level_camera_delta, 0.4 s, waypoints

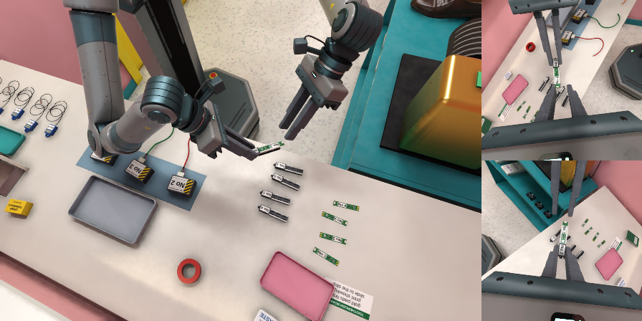R -34 619 298, 57 82 -4, 26 -23 -94, 17. L 61 597 342, -45 83 -33, -28 22 93, 28. Camera 787, -8 91 40, 100 9 0

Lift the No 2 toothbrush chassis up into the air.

R497496508500496500483 L490505494499500501500
